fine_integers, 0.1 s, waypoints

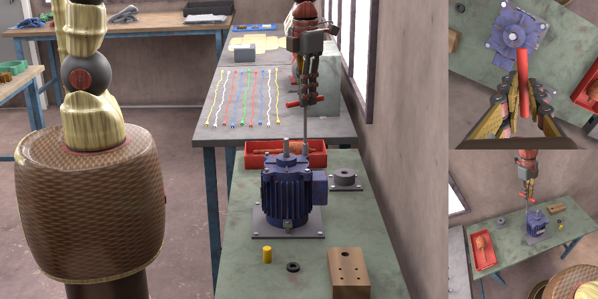R 585 -109 337, 0 1 -100, -26 97 0, 13. Base. Camera 153 -1464 796, 14 91 -39, 98 -18 -5
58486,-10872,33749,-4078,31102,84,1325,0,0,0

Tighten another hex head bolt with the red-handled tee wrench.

58557,-10852,34151,-1404,31372,80,0,59,39,1
